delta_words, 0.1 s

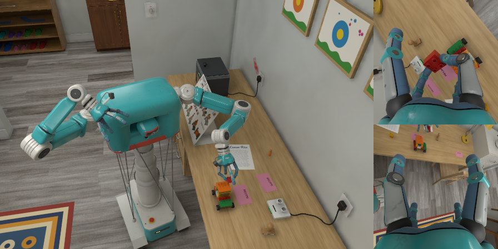R -290 879 968, 71 66 -23, -43 16 -89, 126, tips 0 -73 123, 72 0 123, 0 72 123, -72 0 123. L 220 1191 945, 23 82 -53, -97 13 -22, 24, tips 0 19 122, 76 0 122, 0 -19 122, -81 0 120. Base. Camera 1412, 1 67 75, 100 -1 0

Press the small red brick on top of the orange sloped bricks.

R right 1 down 1 near 2 tipaway 0r500500500 L right 1 down 1 near 1 tipaway 0 close 15t500470478i500500500m500542463r495500497 B465500500
